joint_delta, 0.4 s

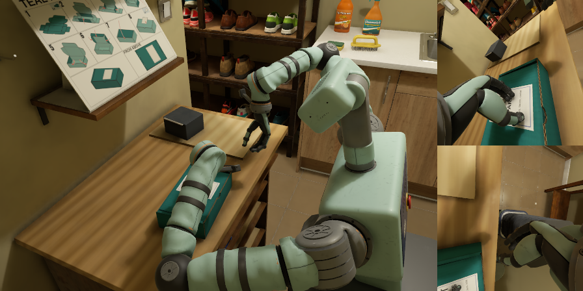R joints 128 81 -89 125 154 -88 -132, 416 -131 146, 37 62 -69, -63 -38 -67, 18, tips 13 24 105, 18 55 105, 3 54 105. L joints 80 45 -42 118 94 -101 65, 498 25 76, 3 1 -100, -69 72 -2, 35, tips 13 -16 104, 18 -63 105, 3 -63 105. Torso joints 145. Base. Camera 81 711 767, 39 -73 -56, -90 -44 -4

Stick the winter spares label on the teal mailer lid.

R502500501502501500502501t500500500 L508568550523583507461499t500499500i500500500m500500501 B500500500
